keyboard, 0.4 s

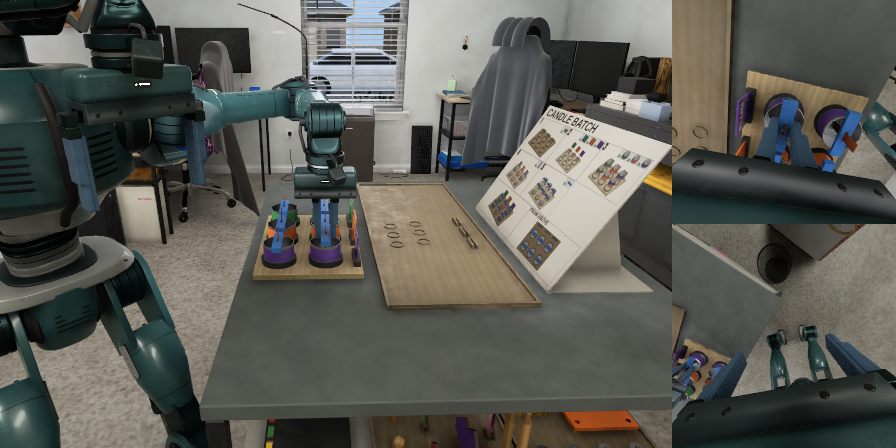R -203 155 481, 0 100 0, -69 0 -73, 110. L -19 353 816, 0 100 1, -100 0 -2, 17. Base. Camera 430, 0 38 92, 100 0 0

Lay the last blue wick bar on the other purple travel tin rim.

L> f9 s1 x9
